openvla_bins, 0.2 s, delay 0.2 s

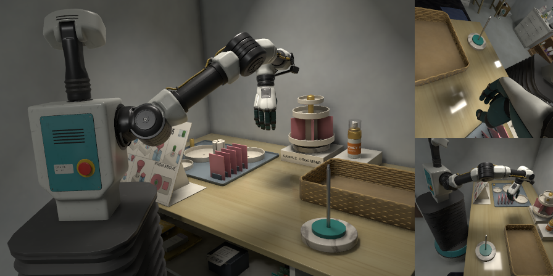R 232 -50 1419, 15 83 54, -17 56 -81, 20, tips 15 29 124, 21 64 125, 4 64 125, -12 65 122, -28 67 109. Base. Camera 1399, -9 -96 -28

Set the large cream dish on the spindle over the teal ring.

128 128 128 128 128 128 51 128 128 128 128 128 128 128 128 128 128 128 128 128 128 128 146 142 150
